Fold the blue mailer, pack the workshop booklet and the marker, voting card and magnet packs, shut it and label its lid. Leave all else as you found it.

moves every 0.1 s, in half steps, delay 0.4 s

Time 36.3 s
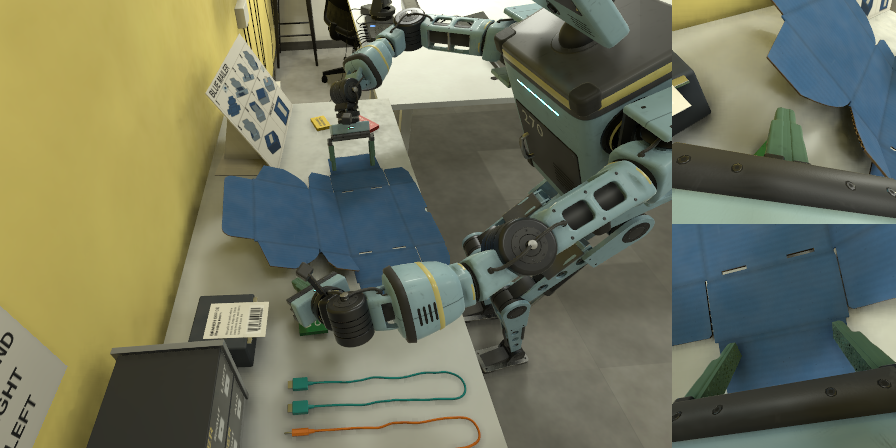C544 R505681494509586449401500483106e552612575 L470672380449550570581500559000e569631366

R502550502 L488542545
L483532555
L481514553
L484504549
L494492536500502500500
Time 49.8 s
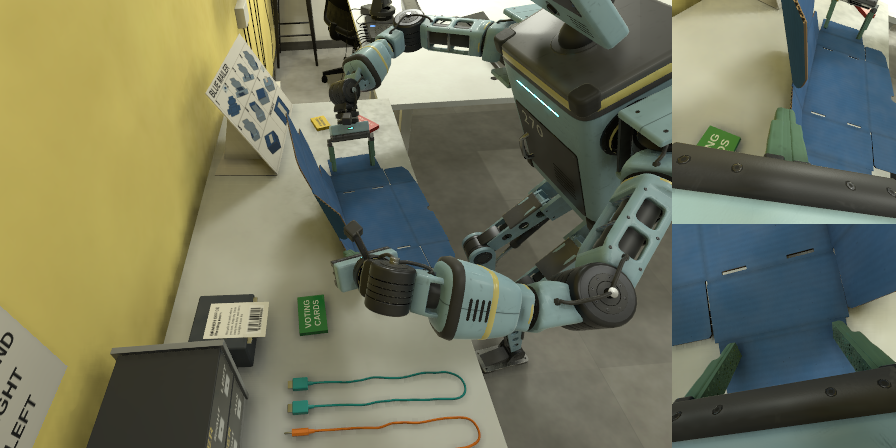C544 R505681494511585449402500480106e551613574 L500655383473559576595503532000e588633341

L597512559463506488540
L595516561465504488540
L586520568465504490540
L562532579465506490536
L533544592465506488500
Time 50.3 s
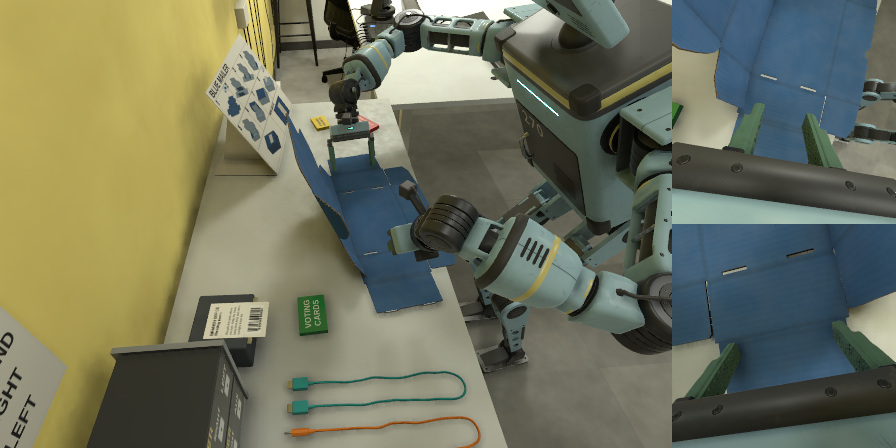C544 R505681494511585449402500480106e551613574 L528656393482583553596503527052e604626329

L505554600463504488500
L487558601463504490500
L481560601465506490500
L484550583472504491500
L490526543486502495500
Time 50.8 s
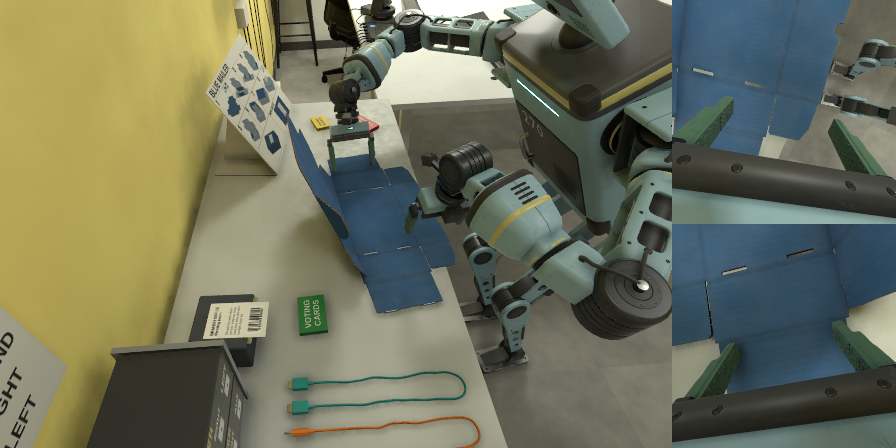C544 R505681494511585449402500480106e551613574 L546664414493597524597502522110e593625335

hold
hold
hold
L496524502500500500500e502502498
L496542504
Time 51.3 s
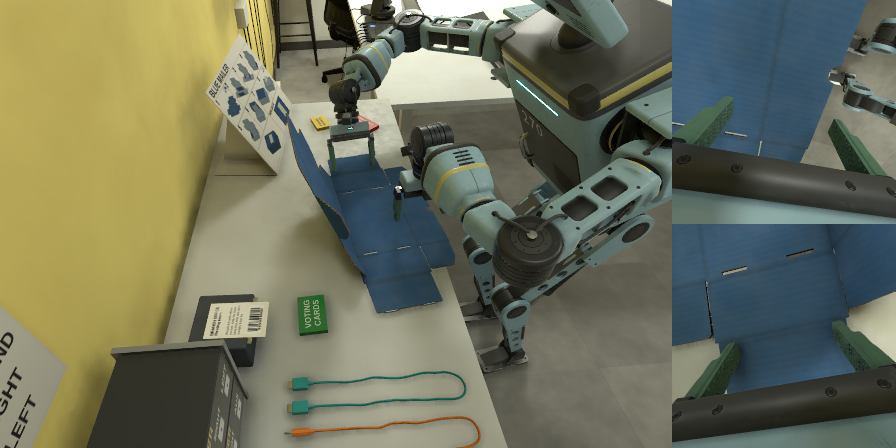C544 R505681494511585449402500480106e551613574 L543675433500600500598500519110e571629361

L496542502
L496532502500500500500
L496526500
L496524500
L496518500500500500500
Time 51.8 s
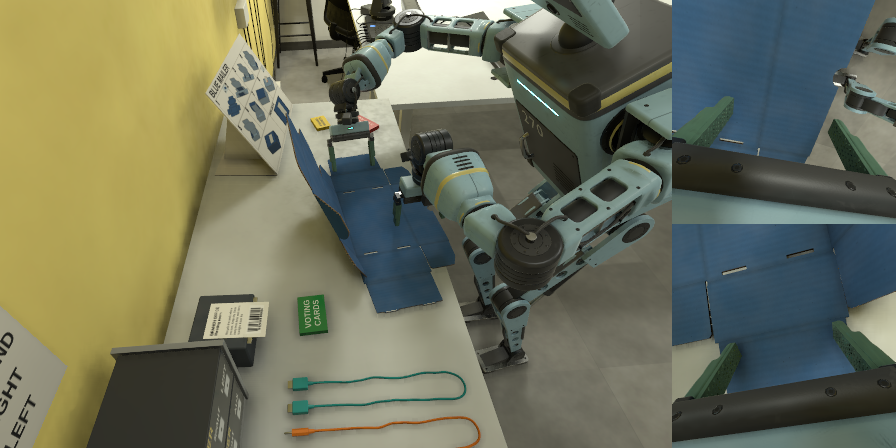C544 R505681494511585449402500480106e551613574 L543680433500600500598500519110e571630361

L496516500500500498497
hold
L496514500502500494497
L496514500502500494497
L496514500502500494497
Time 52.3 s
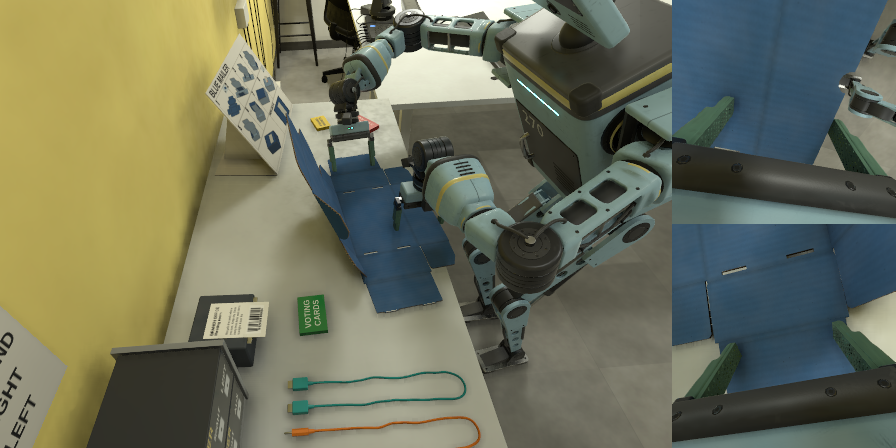C544 R505681494511585449402500480106e551613574 L543684433497600499598503519110e572632361

L496514500502500494497
L496514500502500494497
L496514500502500494497
L496514500500500494497
L496514500500500494497
L496514500502500494497
L496514500502500494497
L496514500502500494497
L494514500502500494497
L494514500502500494497
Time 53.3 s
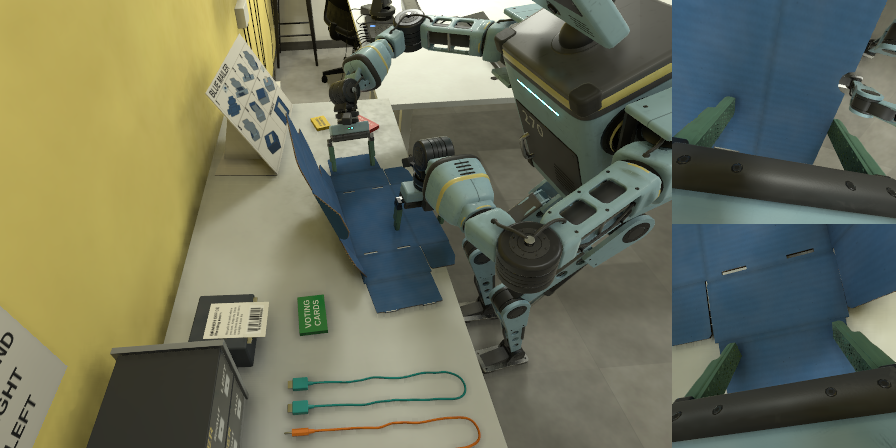C544 R505681494511585449402500480106e551613574 L543684433497600499598503519107e572632361

hold
L494514500502500494497
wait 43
L492516498503498482500
L488516499506500468500
L486512497506500462497
L484512497506498460497
L484510497508498458497
L484508497508498458497
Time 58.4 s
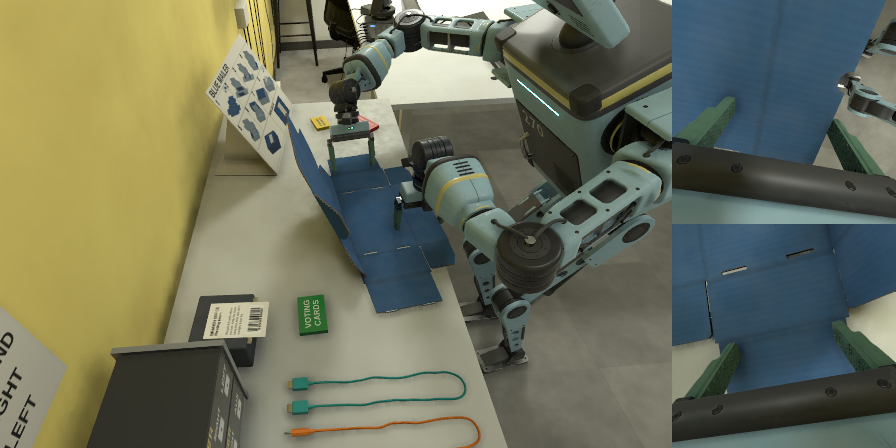C544 R505681494510585449402500480106e551613574 L543683433500600500598500519106e572632362

L482508497508498458497e486500531
L480508497508498458497e482488533
L480508497506498458497e480486539
L480510497506498462497e480490541
L484516499505498474497e489498529
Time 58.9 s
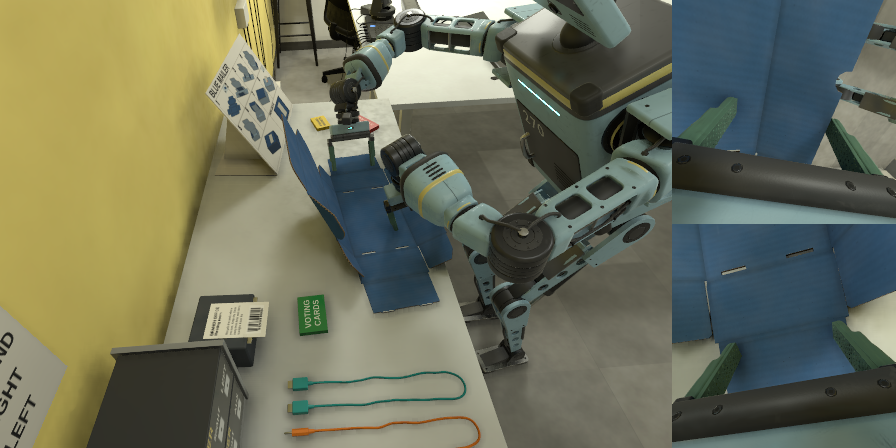C544 R505681494510585449402500482106e551613574 L542679432529595506594470517102e569631366

L488520499501498490497
L492524498500498496497
hold
L492526500498498498497
hold
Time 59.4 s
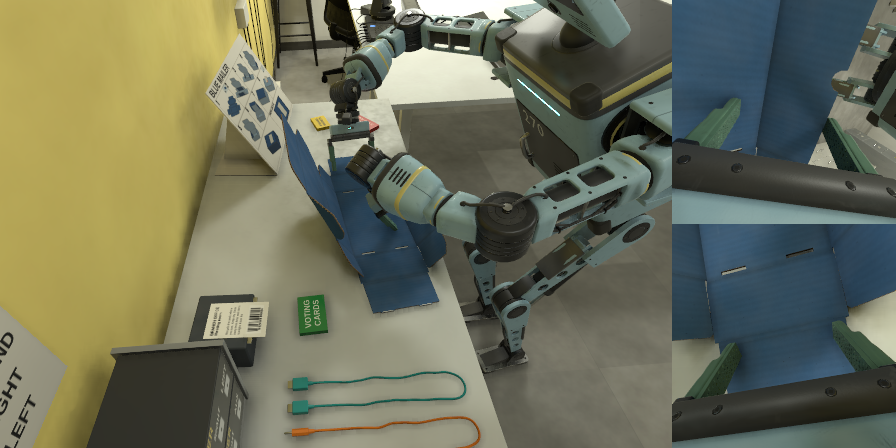C544 R505681494510585449402500482106e551613574 L539675432556582511581443515095e564627374

L494526500500498498497
hold
hold
L498512500493498524510
L500496500490498549500
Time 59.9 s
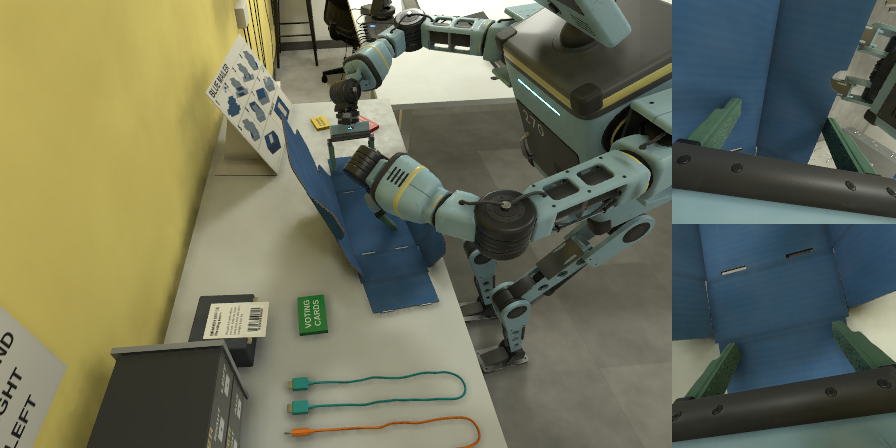C544 R505681494509585449402500482106e551613574 L538675432557581511580442515094e564626375

L500484500489498559500
L510484503489498559500
L516496505491498559500
L518508505491500559500
L516514505489500559500
